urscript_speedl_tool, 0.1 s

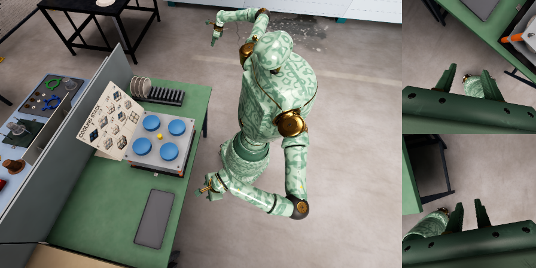R 71 944 1330, -27 96 3, 14 1 99, 24. L 12 910 202, -26 96 4, -19 -9 98, 50. Base. Camera 1127, -2 87 49, 100 2 0

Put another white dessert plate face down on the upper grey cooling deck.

speedl(in_tool([0.000, 0.000, 0.000, 0.00, 0.00, 0.00]), a=5) # right
rq_move(200) # right
speedl(in_tool([0.000, 0.000, 0.000, 0.00, 0.00, 0.00]), a=5) # left
rq_move(138) # left
set_base([-0.052, -0.179, 0.41])
